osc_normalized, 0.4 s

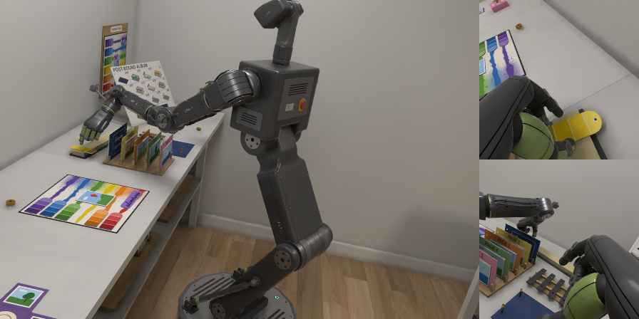R 439 -119 224, -1 58 -82, 64 63 44, 50, tips 15 2 124, 15 91 125, 6 44 74, -10 40 66, -21 39 60. L 628 352 64, 32 13 -94, 41 -91 1, 19, tips 15 -23 125, 15 -71 126, 6 -43 74, -10 -41 65, -21 -39 59. Base. Camera -827 1377 727, 53 -77 -36, -78 -61 16

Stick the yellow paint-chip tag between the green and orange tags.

[0.000, 0.000, 0.000, 0.000, 0.000, 0.000, -0.04, 0.000, 0.000, 0.000, 0.000, 0.000, 0.000, 0.000, 0.000, 0.000, 0.000, 0.000, 0.000, 0.000, 0.000, 0.000, 0.020, 0.033, -0.151, -0.016, -0.008, -0.014, 0.60, 0.000, 0.000, 0.000, 0.000, 0.000, 0.000, 0.000, 0.000, 0.000, 0.000, 0.000, 0.000, 0.000, 0.000, 0.000, 0.000, 0.000, 0.000]
